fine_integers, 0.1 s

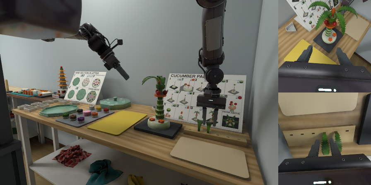R 448 -515 846, 0 0 -100, 12 99 0, 30. L 405 -127 1043, 30 -57 -76, -89 -46 0, 70. Base. Camera -249 -471 1095, 91 38 -18, 39 -92 0
44822,-51527,84568,-1865,-31351,3,2982,40463,-12692,104339,22663,-13891,8307,7005,0,0,0

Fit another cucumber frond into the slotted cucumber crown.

46228,-51732,84422,-1876,-31400,23,2982,40431,-12682,104351,22657,-13890,8314,7005,9,-3,3
